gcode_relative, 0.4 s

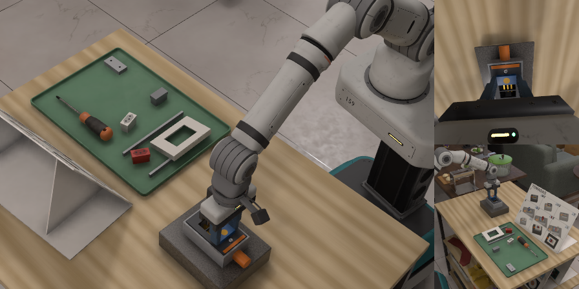R 704 113 106, 0 0 -100, 99 12 0, 42. Camera 1292 722 1320, -44 -49 -75, -79 61 6

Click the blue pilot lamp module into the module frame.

G91 G1 X0.9 Y-0.4 Z0.0 A0.0 B0.0 C0.0 S54.8
